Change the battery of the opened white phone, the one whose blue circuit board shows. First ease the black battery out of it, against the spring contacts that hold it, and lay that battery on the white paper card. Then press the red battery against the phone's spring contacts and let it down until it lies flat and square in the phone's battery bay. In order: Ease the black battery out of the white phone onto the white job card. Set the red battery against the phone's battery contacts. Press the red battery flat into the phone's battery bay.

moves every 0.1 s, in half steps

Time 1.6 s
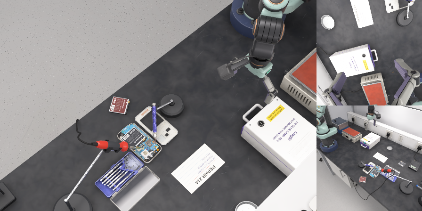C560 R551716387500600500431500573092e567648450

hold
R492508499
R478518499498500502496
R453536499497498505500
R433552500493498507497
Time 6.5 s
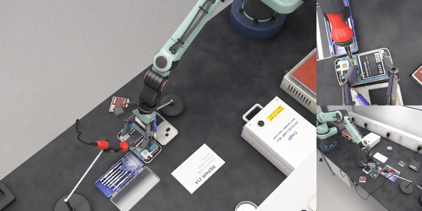C560 R483774385472591471426499568054e535685435

R500500500507500507500
R502500500507500509500
R502500500507500509500
R502500500507502507500
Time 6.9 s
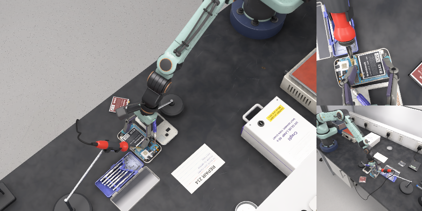C560 R484774384468591474427494568054e537685434

hold
hold
R500502500502500502500
hold
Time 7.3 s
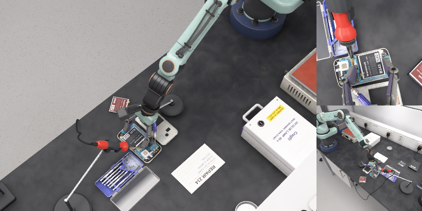C560 R484773384467591476427491568054e539685433

hold
R500502500500500500504
hold
hold
hold
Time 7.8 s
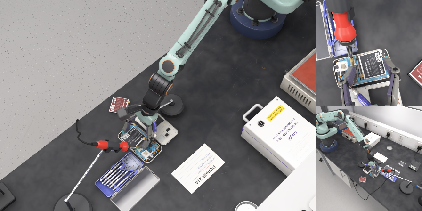C560 R484774384467591476427492568058e539685433

hold
R498502502498500498500
R496502503495500497500
R495504505493500493500
R493504505493500491500
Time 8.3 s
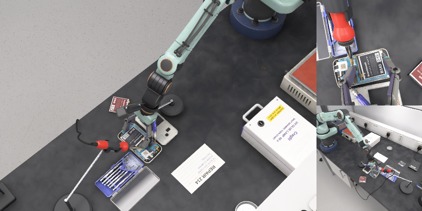C560 R483774385468591474427494568058e537685434

hold
R495502505
hold
hold
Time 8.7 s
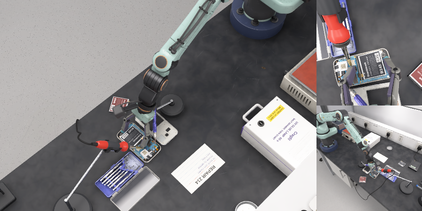C560 R483774385471591472427498568058e535685435

hold
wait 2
R500500500500500500488
hold
hold
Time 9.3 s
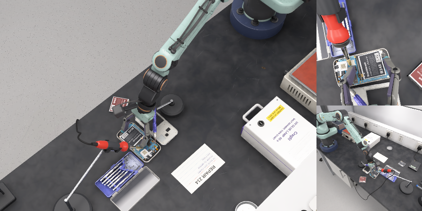C560 R483774385471591471427498568055e535685435

hold
hold
hold
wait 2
R502502500503500504500
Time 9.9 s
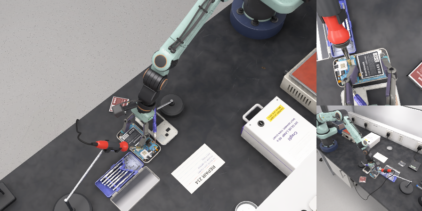C560 R482774385471591471427498568049e535685435

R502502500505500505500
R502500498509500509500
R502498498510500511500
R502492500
